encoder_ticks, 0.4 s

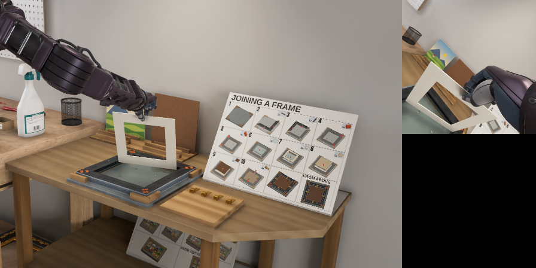R joints 109 129 -132 113 -59 6 125, 317 -473 202, 50 -2 -86, 86 -4 50, 0, tips 12 34 104, 20 44 105, 5 44 105, -8 34 48, -18 34 43. Torso joints 829. Base. Camera -1030 -830 585, 95 13 -29, 15 -99 6
3287,3513,544,3331,1375,2114,3466,0,12,34,104,20,44,105,5,44,105,-8,34,48,-18,34,43,829,0,0,2048

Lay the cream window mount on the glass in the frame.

3208,3406,524,3327,1430,1947,3500,0,14,44,101,19,40,104,5,38,102,-9,33,48,-17,34,43,829,0,0,2048
